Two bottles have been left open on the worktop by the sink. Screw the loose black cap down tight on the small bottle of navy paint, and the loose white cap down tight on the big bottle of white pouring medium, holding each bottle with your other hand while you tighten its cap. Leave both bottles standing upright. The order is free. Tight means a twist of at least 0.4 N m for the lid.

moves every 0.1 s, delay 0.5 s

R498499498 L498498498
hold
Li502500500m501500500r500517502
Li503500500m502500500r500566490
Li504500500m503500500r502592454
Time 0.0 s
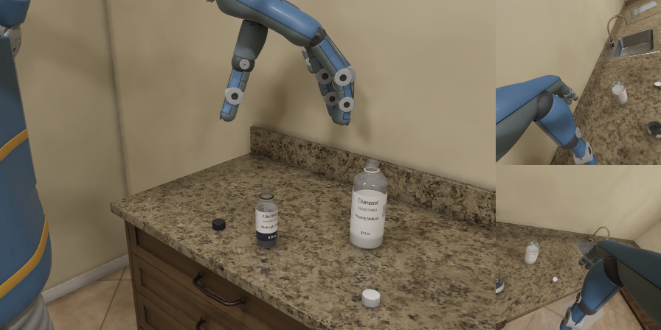C522 R513556455500600500600500500153t526483696i537667699m507668700r478668694e412449374 L519561583500600500400500500154t527517696i537333698m507332700r478331694e403439543

Lm503500500r504575417
Lr504532430
hold
Lr500499490
R499498499
Lr500500499
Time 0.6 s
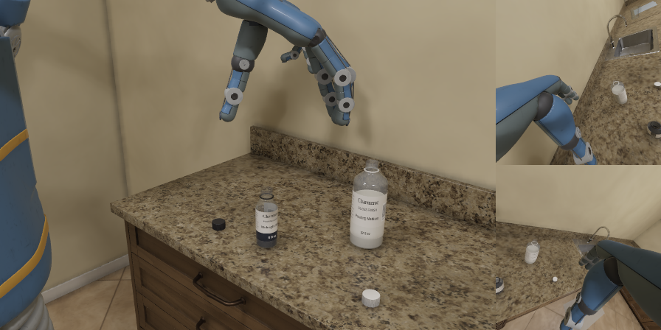C522 R512556455500600500600500500153t526483696i537667699m507668700r478668694e412449374 L519561583500600500400500500154t527517696i541333699m510332700r479420661e403439543

Ri501500500m501500500r500484502
Ri503500500m502500500r500434490
Ri504500500m503500500r502408454
Rm503500500r504425417
Rr504468430
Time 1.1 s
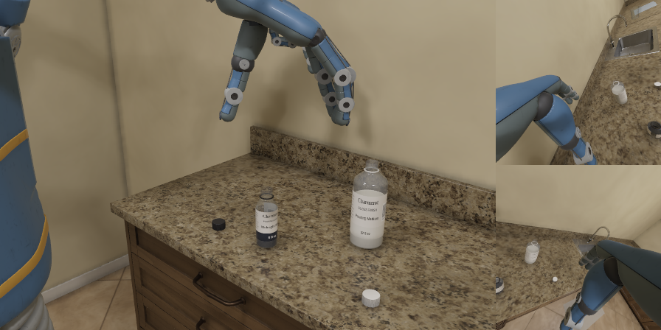C522 R512556455500600500600500500153t526483696i537667699m507668700r478668694e412449374 L519561583500600500400500500154t527518696i541333699m511332700r482435606e403439543

hold
Rr500500490
Rt500501500i501498501m500499500 Lt500499500i500501501m500501500
R498502500502500500500t500509502i500487501m500491500 L497502498500499500500t500491502i500513501m500509500
R497507503504501499500t500515502i500485501m500488500 L494507496500497500500t500485502i500515501m500512500
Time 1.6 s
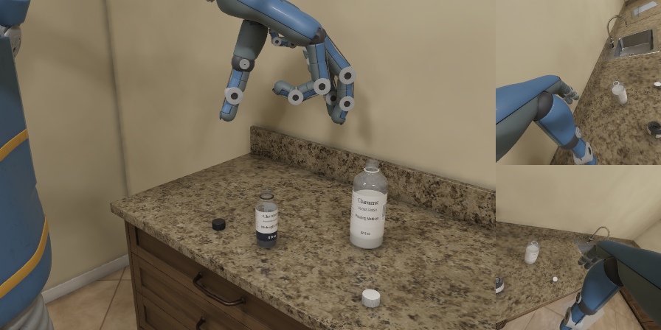C522 R513556455500600500600500499153t526483696i541667699m511668700r481565626e412449374 L519561583500600500400500500154t527518696i541333699m511332700r482435607e403439543

R496517508509502498500t500513501i500489499m500488500 L489517491500493500500t500487501i500511499m500512500
R494527513514503497500i500490499m500488500 L484526486501489500500i500510499m500512500
R493537517519503496500i500488500m500488500 L479536482501486500500t500497500i500512500m500512500
R492543520522504496500i500488500m500488500 L476541480501484500500i500514500m500512500e507505490
R491546522523504496500t500504498i500494500m500488500 L475544479500484500500t500496498i500513500m500512500e508505499
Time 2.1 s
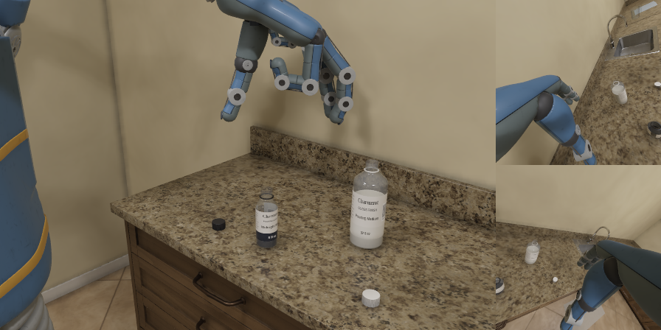C522 R513557456500600501600500500146t526487697i541657700m511662700r481564606e412449374 L518561583500600500400500500146t526513697i541343700m511338700r482435607e403439543

R490547523523504497500t500511500i500496500m500495500e536542478 L476544481500484500500t500490499i500513500m500512500e508504515
R490546524522504497500t500512500m500496500e544560466 L476544482500484500500t500488500i500513500m500512500e509505535
R491546524522504497500t500502500i500497500e547573461 L476543482500484500500t500487500i500505500m500512500e512509544
R492546524523504497500t499500500i501500500m500499500e544575468 L475543481499484500500t500487500i500505500m500511500
R492547524524504497500t500502500i500499500m500499500e541575478 L475545481499484501500t500488500m500505500
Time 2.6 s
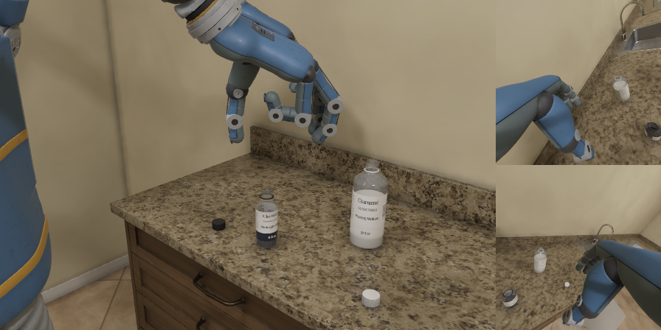C522 R511570463505597522600496495115t527498698i541638699m511642700r481564606e414451372 L512575577500600500402500482115t527501698i541363699m511358699r482435607e402438540

R491548525525504496500t500515500i500494500m500494499r500501497e539576486 L474547480499484501500t500489500m500503500
R491550525525504496500t500504500i500501500m500499500r500501500e537579493 L474548479499484501500t500497500i500502500m500503500
R490551525526504496500t500501500m500502500r500500501e535581501 L473548479500484501500i501500500m500501500
R490551526526505496500e533580510 L474547479500483501500t500499500i501500500m500501500
R490551527526505496500t500499500i500501500e531579519 L474547480500483501500t500486499i500506500m500505499r500500497
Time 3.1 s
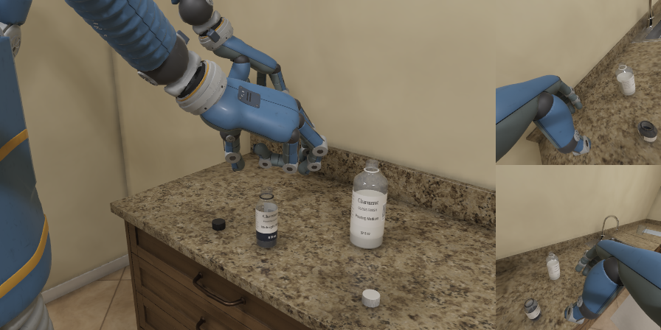C522 R509589475512586550599494487102t526508698i542635699m511636700r481564606e430473360 L503593569501600501409501459078t527481698i541377699m511378700r482435607e402439556

R490552528525505496500e529576530 L474547479499483501500t500495500i500501500m500499500r499500500
R491552528525504496500e526574541 L473548479499483501500i500499500r500500501e542538477
R491553529524504496500e523572551 L474548479499483501500
R491551529524504497500 L474547480500483501500
R490549529523504497500e510579548 L476544481500484501500
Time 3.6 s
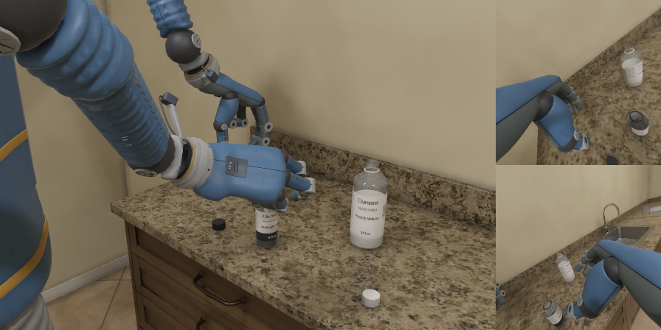C522 R507608487521563575597493479095t526515698i542636699m511636699r481565606e444502358 L493613561501600501422501437069t527475698i542379699m511380699r482435606e415448557

R491545525521505497500e503578541 L478540482500486501500
R492535520516504498500 L482531485499489501500
R494523514511503499500 L487521490499492500500
R497511507 L492510495
R498504502502501500500
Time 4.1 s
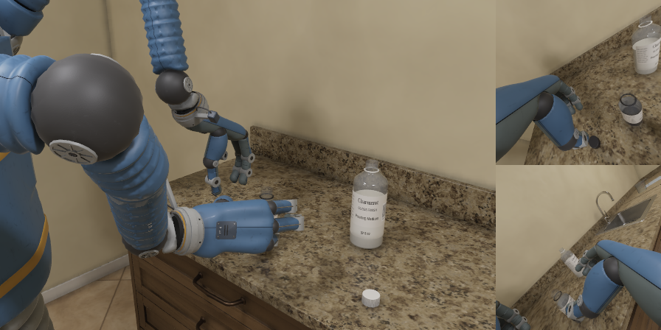C522 R504628500528533590596497472096t526514698i542636699m511636699r481565606e454533373 L483633552501600501441501420065t527470698i542380700m511379699r482435607e431462547

hold
hold
hold
hold
hold
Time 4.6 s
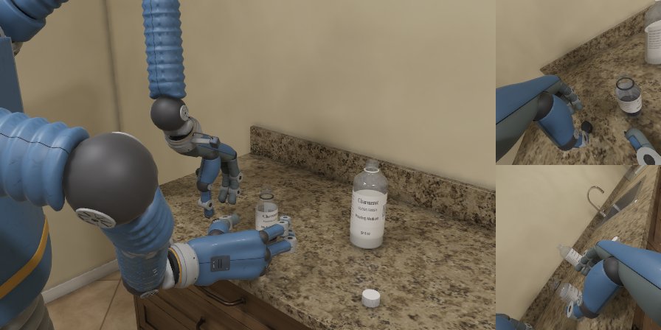C522 R502640507532514594595500468096t526514698i542636699m511636699r481565606e454557385 L477644548501600500452501412065t527470698i542380700m511379699r482435607e439473539

R498497499 L498497499
hold
hold
L498498499
R499498499
hold
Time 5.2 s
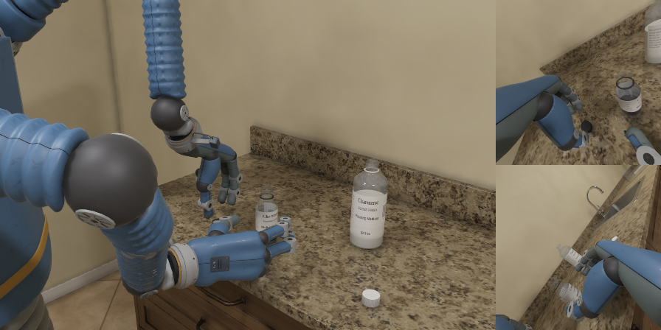C522 R502640507532514594595500468096t526514698i542636699m511636699r481565606e454558385 L477645548500600500452500412065t527470698i542380700m511379699r482435607e439473539

hold
R500499504t500505500i500494500m500494500 L498502499t500494500i500505500m500506500
R502500509t500512500i500487500m500488500 L498507499t500499500i499500500m501500500
R505501518i500488500m500488500 L499514500t500492499i499503500m500503499r500500498
R507503523t500502500i500499500m500499500 L499520500t500498500i500503500m500503500r499500500
R508503527t501511499i499495500m500495499r500500497 L499522500t500497500i501504500m500504500r500500501
R507503527t500502500i500498500m500497500r500500501 L499522500500500500500t500498500i501504500m500504500r500500501
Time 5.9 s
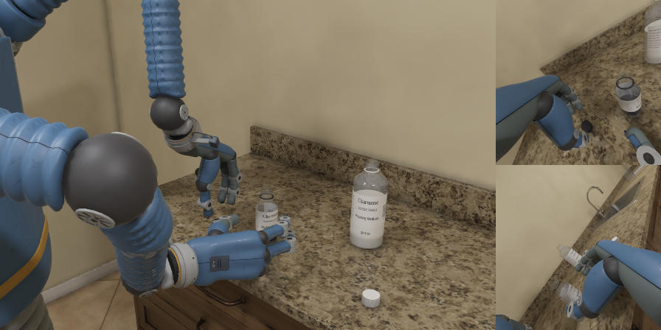C522 R502640507532514594595500468095t526514698i542636699m511636699r481565606e454557385 L477644547500600500452500412065t527470698i542380700m511379699r482435607e439473539

R507502524t500502500m500498500r500500501 L499518500t500497500i500504500m500504500
R506501521t500497500m500500501 L499514499i500504500m500504500
R504501516t500499500 L498509499t500496500i499502500m500502500r500500499
R502500511 L499505499t501484497i499508499m500507498r500500496
Lt500498500i500501500m500501500r500500499
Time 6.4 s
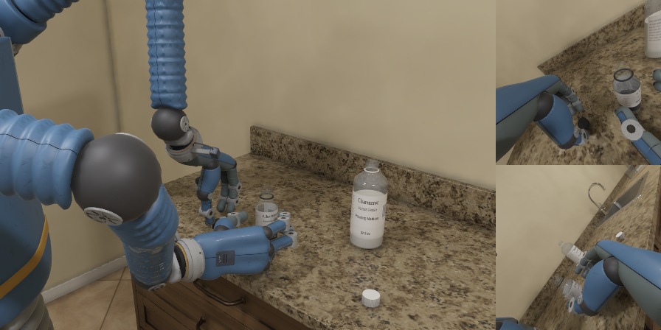C522 R505641515532514594595500468068t527529698i541623700m511623699r482565605e454560391 L477652547500600500452500412053t527464698i542385699m511385699r481435607e443479538

Lt500492498i500505499m500505499r500500498
L498499499t499508502i501496501m500497502r500500503
R499498500 Lm500497501r500500502
hold
Lt500504501
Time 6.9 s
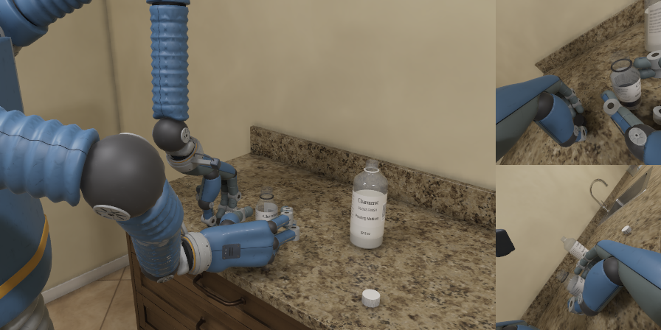C522 R508642523532514594595500468069t527527698i542622700m511622700r481565607e454562398 L477657548500600500452500412034t527453696i541393699m511392698r481435604e446485538

Rt500505500i500495500m500495500 Lt500495500i500506500m500505500
hold
Rt500505500i500495500m500494500 Li500506500m500505500
Rt500504500i500495500m500495500 Lt500496500i500506500m500505500
Rt500504500i500495500m500494500 Lt500496500i500506500m500505500
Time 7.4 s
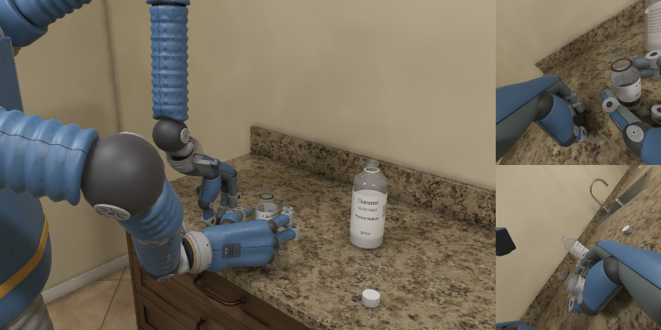C522 R508642524532514594595500468069t527527698i542622700m511622700r481565607e454562399 L477657548500600500452500412043t527458698i542390700m511390699r481435606e446485538

Rt499504500i500495500m500494500 Lt500496500i500507500m500505500
Rt499504500i500496500m500494500 Lt499500500i499502500m500501500
Rt500499500i500496500m500500499 Lt501488497i499506498m500504498r500500498
Ri500499500 Lt502476493i498511496m499509496r500500495
Rt501513498i499496499m500493498r500500498 Lt503467489i498516494m499514494
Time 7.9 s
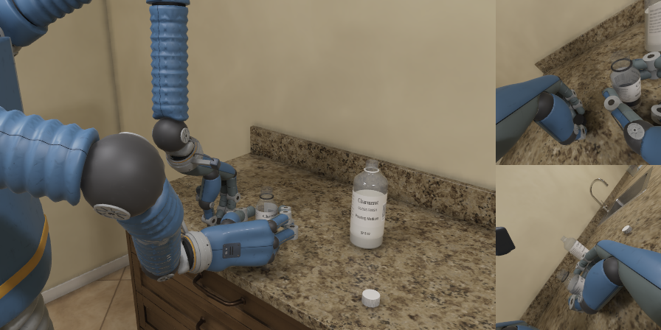C522 R508642524532514594595500468055t527534698i542615700m511614700r481565607e454562399 L477657547500600500452500412030t527454698i542399700m511397700r481435606e446485538

Rt502526495i499491498m500487497r500500495 Lr500500495
Rt502534491i498486496m500484495 Lm500514494r500500495
Rr500500495 L499497499i497516495r500499495
Ri498485496m499483494r500500495 L499494499r500499496
Rr500501495 L499487499500499500500r500499496
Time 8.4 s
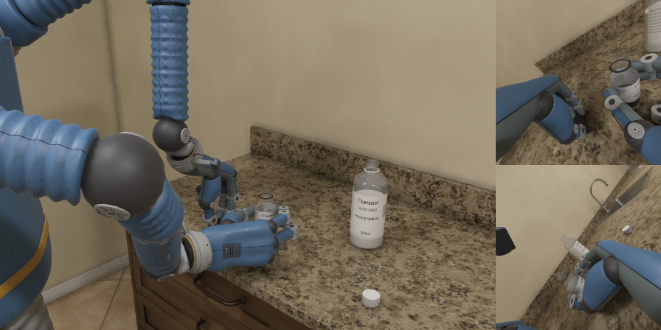C522 R508642524532514594595500468050t527535698i542610700m511611699r481565606e454562399 L477657547500600500452500412025t526451698i542402700m511400699r481435603e446485538

Rr500501496 L499479499500497500500t504470490r500499496
Rr500501496 L499470499500493500500
Rr500501496 L499463499500488500500r500498497
L499458499500483500500
Rr500502497 L499455499500479500500
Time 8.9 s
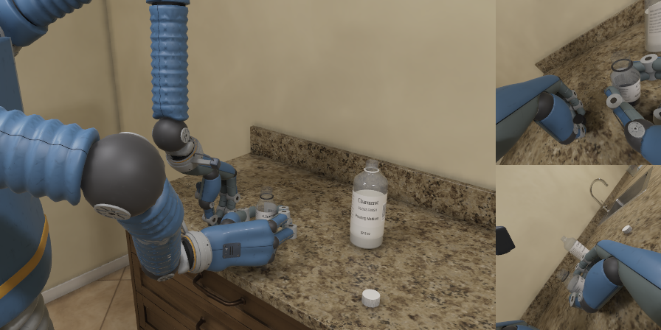C522 R508642524532514594595500468044t527539698i541609699m511609699r482565598e454562399 L477657548500600500452500412024t526450697i543402700m511400699r481434595e446485538

L499454499500477501500
L499453499500476501500
L500455498500476501500
L503457495500476501500
L509463490499476501500
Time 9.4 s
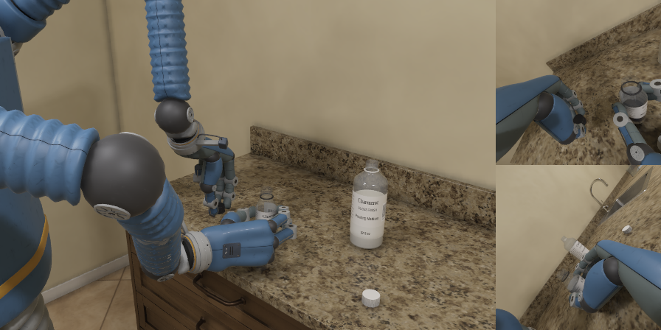C522 R508642524532514594595500468044t527539698i541609699m511609699r481567592e454562399 L477643548501600500466500406024t526450697i543402700m511400699r481432590e440475539

L517469485499476501500
L524477480499476501500
L530482477500476501500
L533485474500476500500
L534485473500476500500
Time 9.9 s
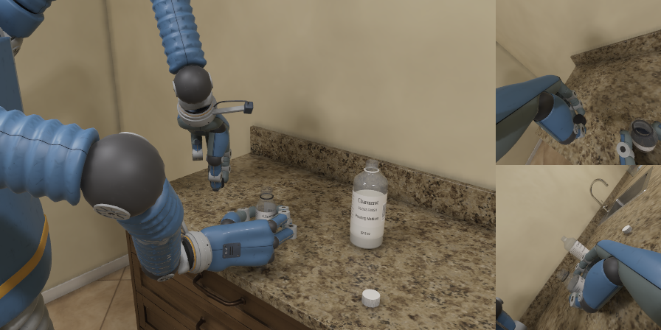C522 R508642524532514594595500468044t527539698i541609699m511609699r481568590e454562399 L477625547501600501500501400024t526450697i543402700m511400699r481432590e433465545

L534486473499476499500
Rt500531492i499485497r500501499 L534486473499477499500
L533487474499477499500
L532487475499478499500
L527489478499481498500e518535483
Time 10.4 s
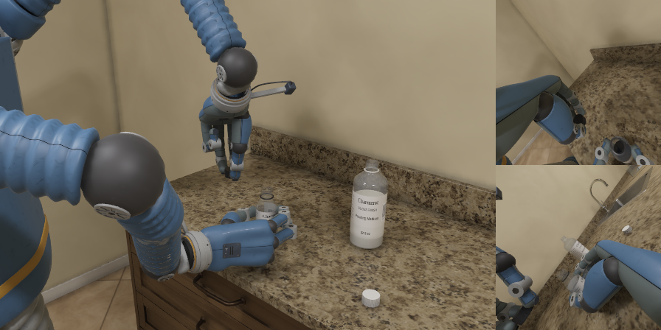C522 R508642524532514594595500468044t527539698i541609699m511609699r481568590e454562399 L489616539499600501535501406024t526450697i543402700m511400699r481432590e436469546

L521491483499486498500e514529485
L513494489500484498500e513528492
L506496494500477498500e516533509
L501498497500464498500e519541527
L499500500499451499500e520549544
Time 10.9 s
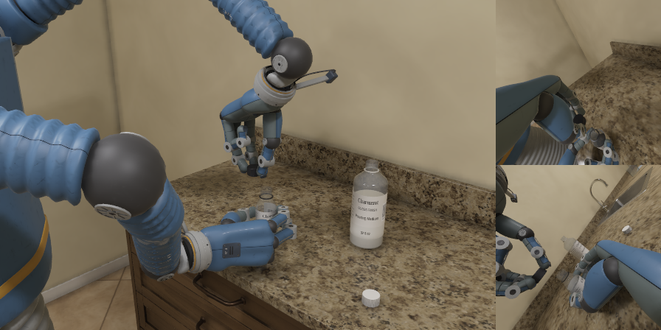C522 R508642524532514594595500468044t526539698i542609699m511609699r481569590e454562399 L503611529498600501565502424024t526450697i543402700m511400699r481432590e444481540

L498500502499442499500
L498500503498439500500t505470490i496517494r500499500e510537549
L498500502498438500500e504531558
L498499501498438500500e497525569
L498498501498438500500
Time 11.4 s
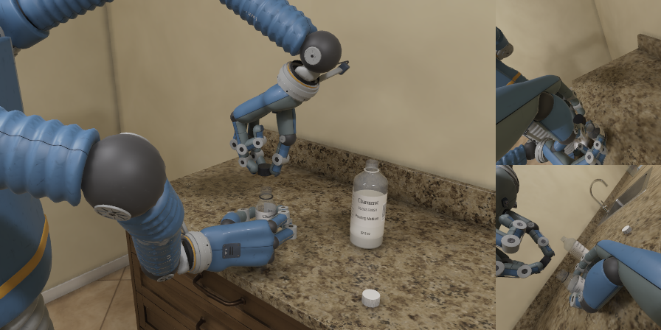C522 R508642523532514594595500468044t526539698i542609700m511609699r481569590e454562399 L508609525500600501587501451024t526450697i543402700m511400699r481432590e449491540

L498498501498437499500e482505575
L498497500498439499500e475502576
L498497499498446499500e473509574
L498497498499458498500e477513560
L497501495503475496500e487512535
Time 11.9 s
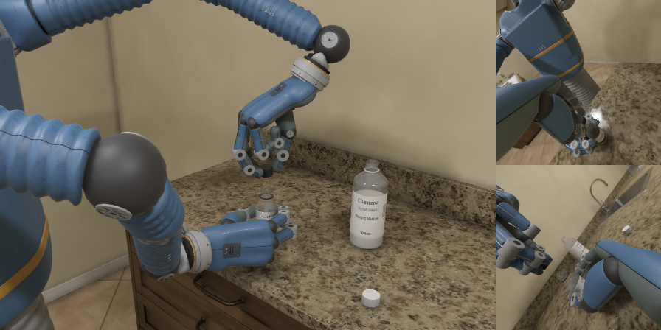C522 R508642524532514594595500468044t526539698i542609700m511609699r481569590e454562399 L508610525500600502594499535024t527451697i542401700m511400699r481431590e451501563

L496505492509488494500e497505510
L495508490513497493500e504501494
L496506490513500494500e507500487
L496503493509500496500
hold
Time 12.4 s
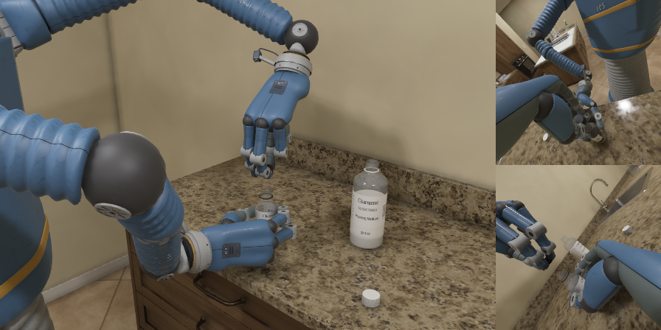C522 R508642524532514594595500468044t526539698i542609700m511609699r481569590e454562399 L508610526500600503543497590024t527451697i542401700m511400699r481431590e441500593

hold
L498499500
hold
hold
hold
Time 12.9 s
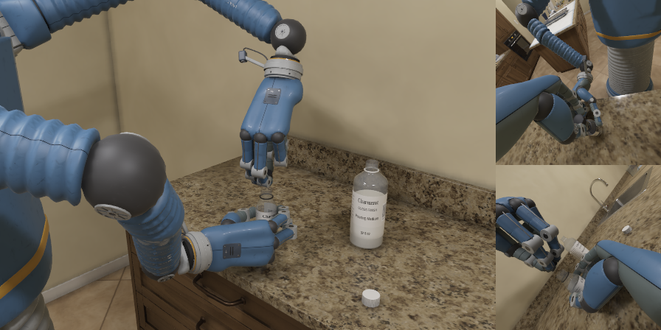C522 R508642523532514594595500468044t526539698i542609700m511609699r481569590e454562399 L507613523507598520536479591024t527451697i542401700m511400699r481431590e439498594

hold
R498499498 L498498497
hold
Lt503470490
hold
hold
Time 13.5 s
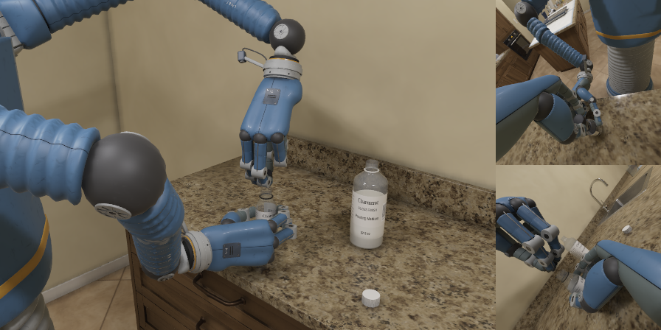C522 R508642524532514594595500468044t526539698i542609700m511609699r481569590e454562399 L507613524507598519536479591024t527451697i542401700m511400699r481431590e439498594

L499503500
L499508500
L499512501
L499512500
L499509499
L499507499
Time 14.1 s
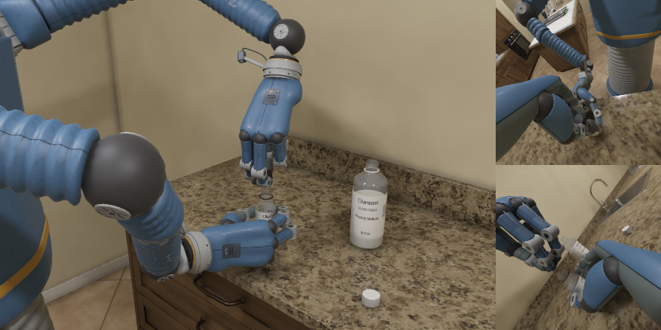C522 R508642523532514594595500468044t526539698i542609700m511609699r481569590e454562399 L507613523507598519536479591024t527451697i542402700m511400699r481431590e439498594

L499505500
L499503501
L499502502
L500501503
L500501503497500500500
